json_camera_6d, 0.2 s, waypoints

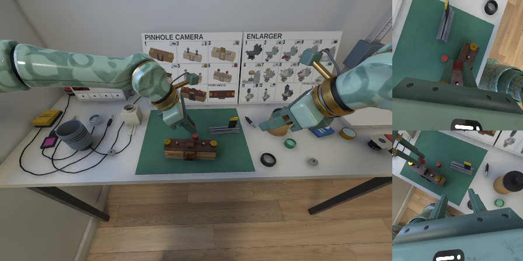R 193 -25 391, -35 24 91, 76 -49 42, 50. L -15 -12 486, 47 52 72, 16 75 -65, 22. Base. Head 2 49. Camera 474, 0 -66 -76
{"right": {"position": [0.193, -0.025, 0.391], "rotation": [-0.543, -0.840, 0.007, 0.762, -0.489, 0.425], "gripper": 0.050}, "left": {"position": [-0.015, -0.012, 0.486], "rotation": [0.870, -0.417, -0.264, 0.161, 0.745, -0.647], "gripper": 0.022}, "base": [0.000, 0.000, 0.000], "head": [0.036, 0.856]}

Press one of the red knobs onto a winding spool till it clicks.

{"right": {"position": [0.193, -0.026, 0.391], "rotation": [-0.543, -0.840, 0.006, 0.762, -0.489, 0.424], "gripper": 0.050}, "left": {"position": [0.016, 0.010, 0.474], "rotation": [0.861, -0.452, -0.234, 0.213, 0.737, -0.641], "gripper": 0.000}, "base": [0.000, 0.000, 0.000], "head": [0.036, 0.856]}
